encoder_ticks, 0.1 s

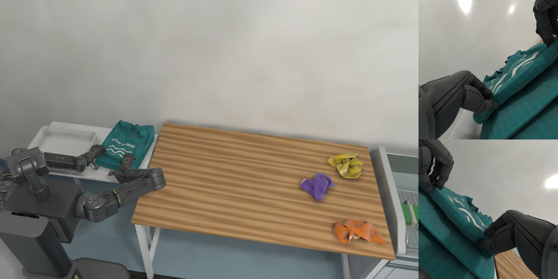R joints 81 44 -119 108 -18 -63 117, 595 -149 67, 62 6 -79, 78 7 62, 2, tips 15 29 105, 18 44 106, 6 43 106, -11 38 102, -23 40 92. L joints 72 27 -104 94 -14 -55 104, 625 15 68, 60 -15 -79, -76 21 -62, 1, tips 12 -30 105, 18 -44 106, 4 -43 107, -11 -39 103, -23 -39 92. Torso joints 689. Base. Camera -674 -778 1651, 69 8 -72, 15 -99 3
2970,2544,698,3280,1845,1336,3377,2,15,29,105,18,44,106,6,43,106,-11,38,102,-23,40,92,2869,2355,861,3123,1885,1417,3234,1,12,-30,105,18,-44,106,4,-43,107,-11,-39,103,-23,-39,92,689,0,0,2048

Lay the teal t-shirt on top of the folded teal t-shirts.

2966,2554,694,3307,1834,1322,3375,0,17,63,87,16,23,96,4,33,100,-10,35,100,-23,40,91,2868,2365,851,3162,1878,1380,3242,0,17,-65,86,16,-24,96,5,-31,100,-10,-35,100,-23,-40,92,690,0,0,2048
